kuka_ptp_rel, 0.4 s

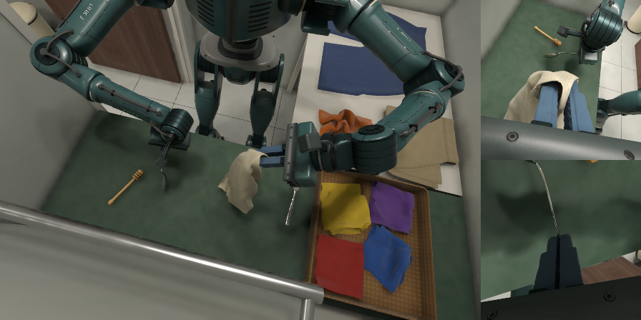R joints 73 31 -98 107 68 -103 70, 381 -176 858, -3 -42 -91, 17 -89 41, 1. L joints 74 54 -64 101 125 -64 -50, 467 109 1110, 1 -84 -55, -100 -2 1, 8. Torso joints 422. Base. Camera 638 89 1530, -36 -2 -93, -17 99 5

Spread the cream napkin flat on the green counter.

R: PTP_REL {A1 2.82, A2 -3.99, A3 -7.57, A4 -2.84, A5 3.45, A6 1.28, A7 15.86}
R: GRIP(0.0)
L: PTP_REL {A1 -0.18, A2 0.07, A3 1.03, A4 1.66, A5 0.91, A6 2.86, A7 1.80}
L: GRIP(5.2)
